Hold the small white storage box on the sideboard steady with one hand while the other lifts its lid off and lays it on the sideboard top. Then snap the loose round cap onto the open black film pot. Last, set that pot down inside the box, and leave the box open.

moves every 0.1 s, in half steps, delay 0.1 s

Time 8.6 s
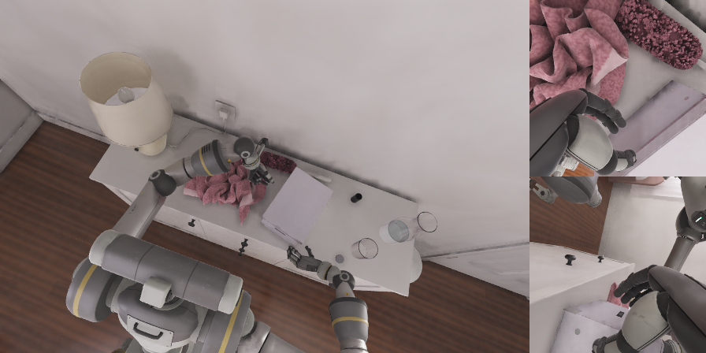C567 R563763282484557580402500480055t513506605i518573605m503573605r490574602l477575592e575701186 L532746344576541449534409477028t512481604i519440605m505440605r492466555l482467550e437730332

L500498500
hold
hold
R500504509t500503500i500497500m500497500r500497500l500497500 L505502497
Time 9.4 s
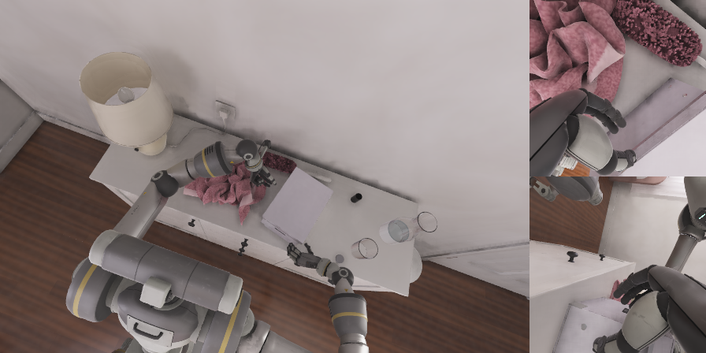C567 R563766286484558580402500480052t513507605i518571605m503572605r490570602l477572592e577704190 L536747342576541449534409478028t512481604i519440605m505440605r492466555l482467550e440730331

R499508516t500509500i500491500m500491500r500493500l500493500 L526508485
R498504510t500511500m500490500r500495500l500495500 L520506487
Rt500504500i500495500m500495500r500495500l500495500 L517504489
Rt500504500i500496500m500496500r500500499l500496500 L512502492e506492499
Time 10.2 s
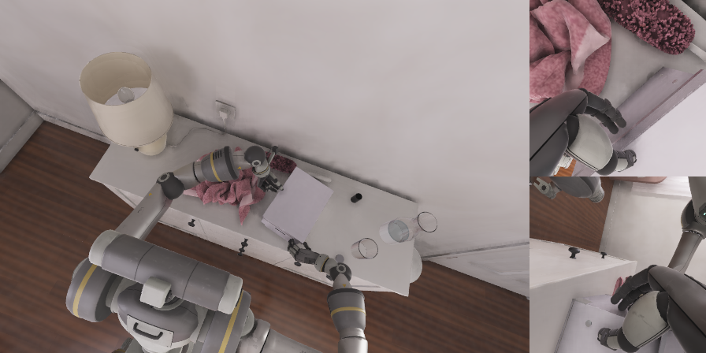C567 R563767288484557580402500480029t513518605i518560605m503560606r490564603l477561592e578706192 L542749338576541449534409477028t512481604i519440605m505440605r492466555l482467550e444729330

hold
Rt500501500i500499500m500498500r500499500l500497500
Rm500499500r500495499l500499500
Ri500499500r500498499
Rt500504500i500496500r500496500 L502500499
Rt500502500i500499500m500499500r499500500 L505500497
Rr499500500 L508500494
Rt500501500i500500499m500497500r500499500 L510500493e502492499
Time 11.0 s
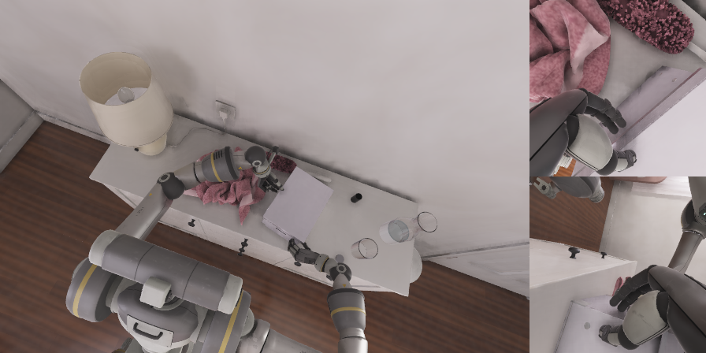C567 R563767288484557580402500480025t513520605i518558605m503559606r489562602l477561592e578706192 L543749338576541449534409477028t512481604i519440605m505440605r492466555l482467550e445729329

Ri500499500r500499500 L508500494e499488503
Rr501500500 Le497488504
Rr500499500 L502502499
L502504499
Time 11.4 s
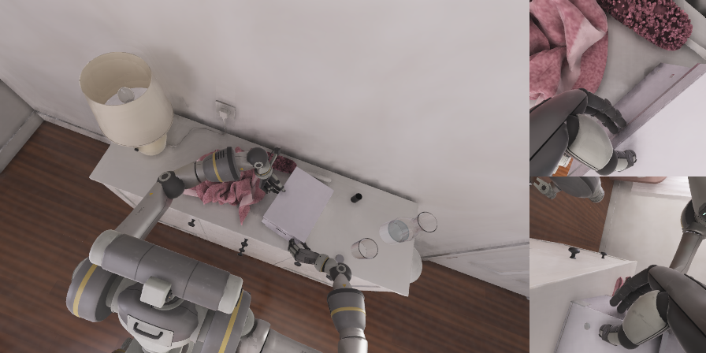C567 R563767288484557580402500480024t513521605i518557605m504557606r490562602l477561592e578706192 L544749337576541449534409477028t512481604i519440605m505440605r492466555l482467550e445726330

L501506497
L500506500
hold
hold
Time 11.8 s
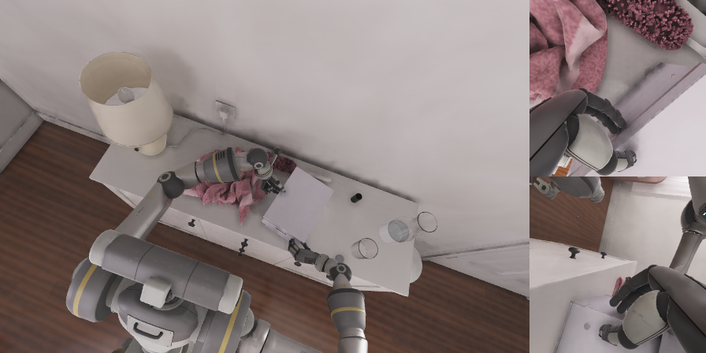C567 R563767288484557580402500480024t513521605i518557605m504557606r489561602l477561592e578706192 L544750337576541449534409477028t512481604i519440605m505440605r492466555l482467550e445727330

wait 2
L502500499t500499500i500501500m500501500
Lt500495500i500505500m500505500
hold
Li500505500m500505500
Rt500502500i500499500m500499500 Lt501496499i500503499m500502499
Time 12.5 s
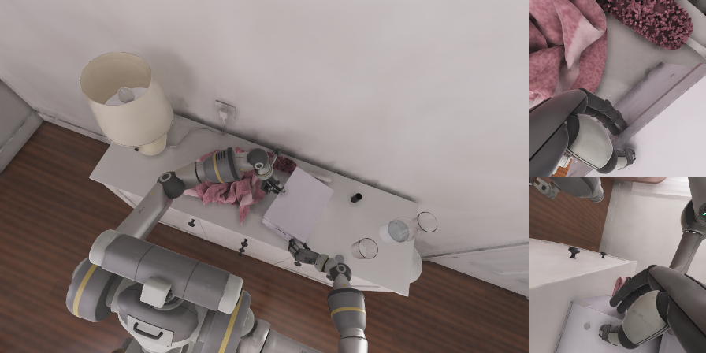C567 R563767288484557580402500480023t513521605i518557605m504557606r489561602l477561592e578706192 L544750337576541449534409477023t512478605i520443606m505443606r492466555l482467550e445727330

Lt502482494i499509497m500508496r500500498l500500498
Lt503470488i498515495m499514494
Rm500499499 Lt503470487i498515495r500500497l501500498
Ri500499500m500498499 Lt503473488m499514494l501500498
Lt503472488i499513496m500515494r500500498
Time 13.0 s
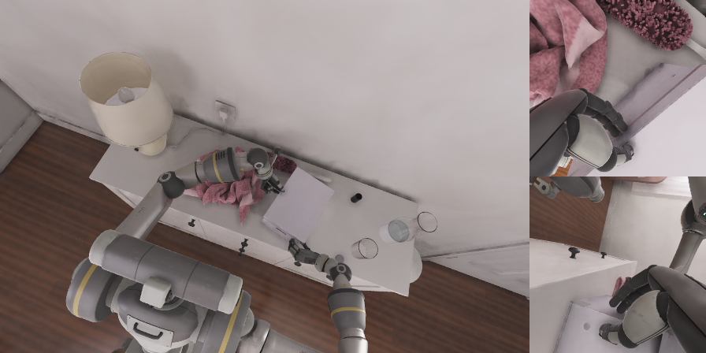C567 R563767288484557580402500480022t513522605i517556605m504556605r489561602l477561592e578706192 L544750337576541449534409477016t512474603i519447605m505445605r492466553l483467548e445727330

Lt504471487i499514495m500516493r500500498l500500498
Lt504470486r500500498l500500498
Rm500499500
Lt503469485i498515494m499517492r500500498l500500498
L502498499
L502492499e495486503
Rt499502499 L502482499t503470485r500499498l500499499e496476505
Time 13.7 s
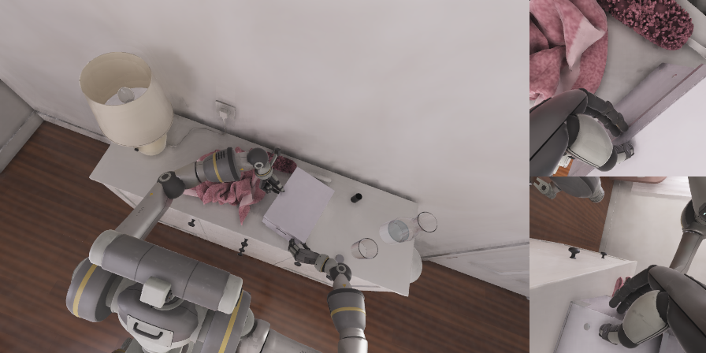C567 R563767288484557580402500480022t513521605i517555605m504556605r489561602l477561592e578706192 L544749337576541449535409478015t513474604i520447605m506445605r492466549l482467544e445726330

L500474500e496476505
L500468500e499478503
L500458500499498498500e501474502
L502448499t505471486m497519490r499499499l500499499e501462502
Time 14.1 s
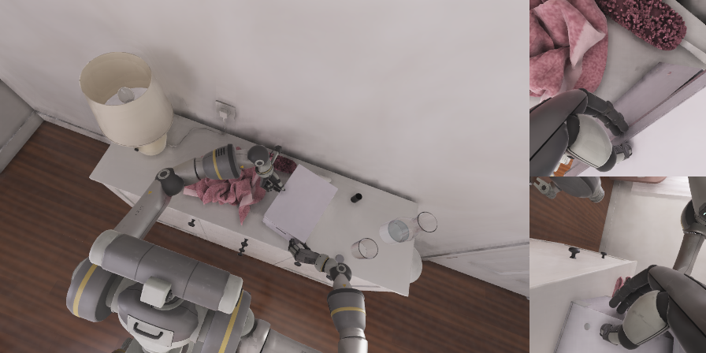C567 R563767288484557580402500480021t513522604i517555605m504556605r489561602l477561592e578706192 L544742337576541450534409478015t511473603i520447605m507444606r492466548l482466544e445720331

R500500500 L500446500500500500500e503452501
Rt500501500 L500454500501500502500e503452501
Rr500495500l500497500 L500466500e502456499
Rm500501500 L500480500501500502500e500474500
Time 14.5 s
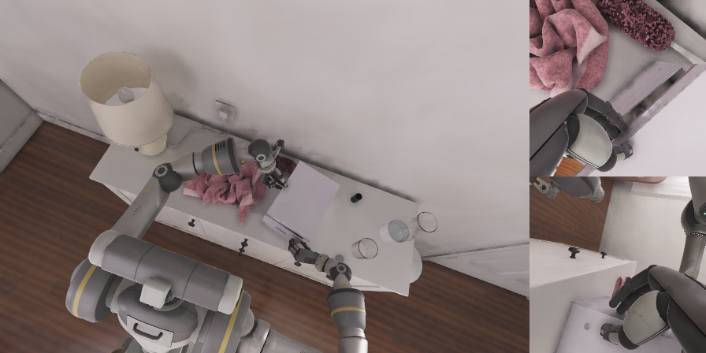C567 R563767288484557580402500480020t513523604i517555605m504556605r489560602l477561592e578706192 L544732337576542450535409477015t512473603i519446605m502445605r491465547l482465543e445710331

Rr500496500l500497500
Rm500501500 L501502502500500500500
hold
Rm500499500r501498499
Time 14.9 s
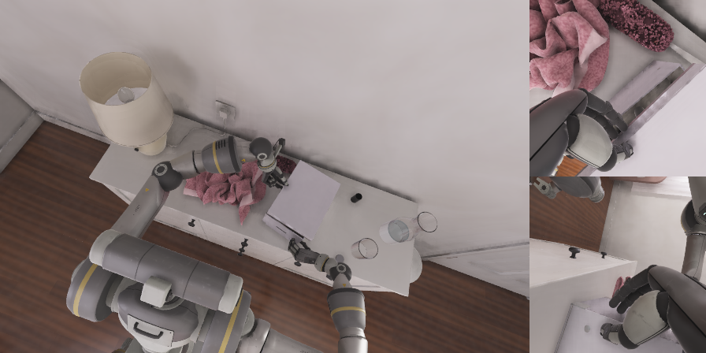C567 R563767288484557580402500480021t513523604i517555605m504556605r489557602l477558592e578706192 L544731337576542450535409477015t513473603i519446605m502445605r491465547l482465543e445709331

hold
Rr500499500 L494502501
Rr499500500 L484502499
L470502498500498500500
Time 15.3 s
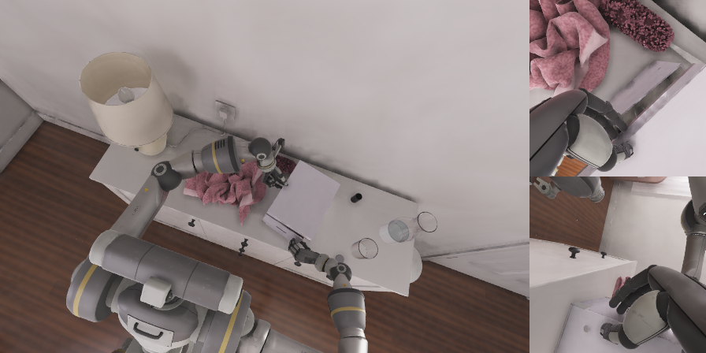C567 R563767288484557580402500480020t513523604i517555605m504555605r490556602l477558592e578706192 L542731337576542450535409477015t513473603i519446605m502445605r491465547l482465543e443709332

L454502494500496500500
L436504494499494498500
L420504493499494498500t502471486m502517491r500499500
Rr501500500 L408506491500494500500
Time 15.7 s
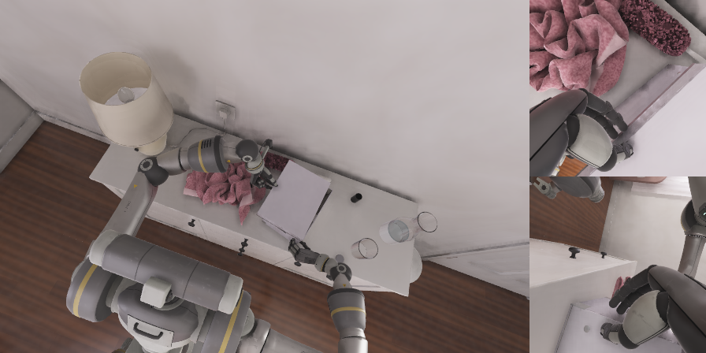C567 R563767288484557580402500480020t513523604i517555605m504555605r489556602l477558592e578706192 L529732335578542453536409478015t513473603i519446605m502445605r491465547l482465543e428712337

L402506489498494501500
L401506490498494501500
L402508492500494500500
L402508492500492500500
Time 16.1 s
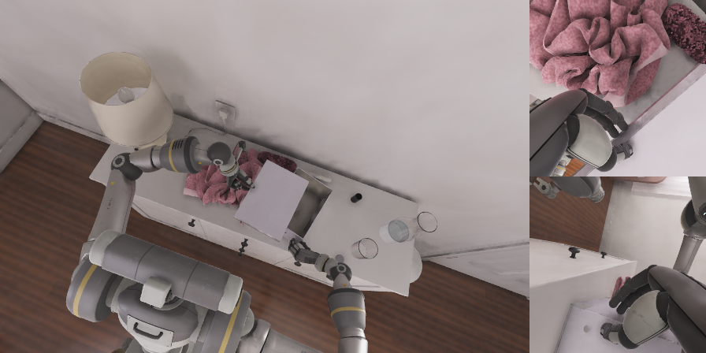C567 R563767289484557580402500480020t513523604i517555605m504555605r490556602l477558592e578706192 L508734334580542458537409480015t512473603i520447605m504445605r491464547l482465543e406715339

L401510490498492501500
L401510490498494501500e398506480
L403512491500494500500
L402514489500492500500
